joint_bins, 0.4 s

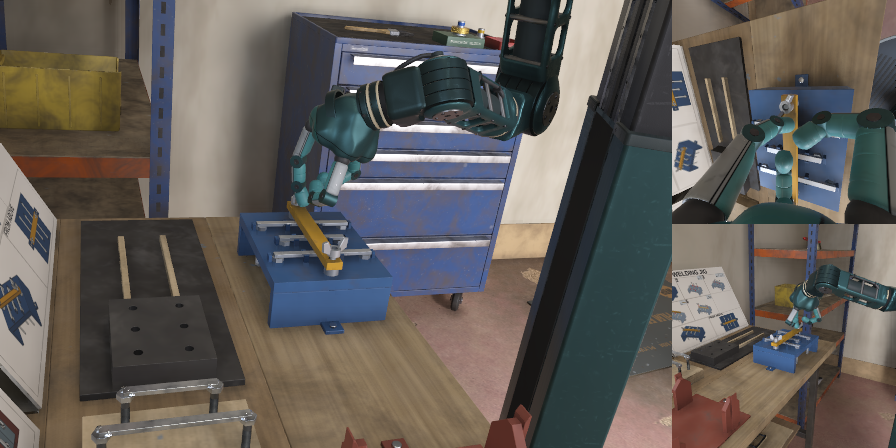R joints -59 -19 126 -59 -78 -116, 333 134 101, 41 -6 -91, -90 13 -42, 13, tips 0 6 149, 17 10 112, -17 10 113. Torso joints 738. Base. Camera 213 987 442, 7 -91 -40, -98 -14 13

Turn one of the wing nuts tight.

139 132 126 133 137 121 17 128 125 130 128 128 128 128 128 128 128 128 128 128
